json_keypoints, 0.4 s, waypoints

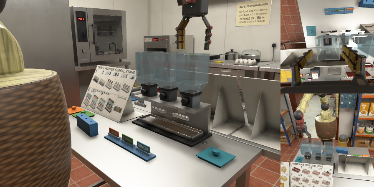R 670 -288 397, -1 1 -100, 26 96 1, 110. Base. Camera -208 -598 435, 81 53 -24, 54 -84 -2
{"arm": {"points": [670.5, -288.6, 517.1, 652.7, -350.3, 396.8, 687.0, -225.3, 397.4]}, "base": [0.0, 0.0, 0.000]}

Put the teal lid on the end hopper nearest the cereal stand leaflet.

{"arm": {"points": [619.0, -350.8, 530.2, 605.2, -394.0, 410.3, 630.6, -307.4, 410.1]}, "base": [0.0, -0.1, 0.000]}
